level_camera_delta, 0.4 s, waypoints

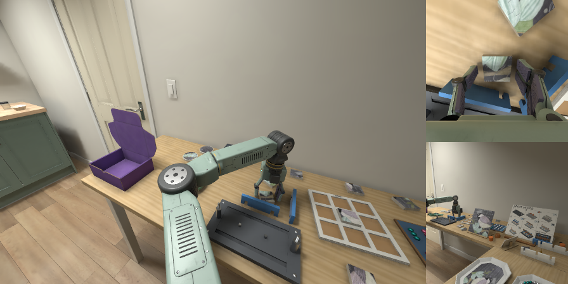R 228 500 470, -1 100 0, 99 1 -14, 76. Base. Camera 526, 0 47 88, 100 0 0

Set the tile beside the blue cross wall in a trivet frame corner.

R500503500501501499470 B500500500
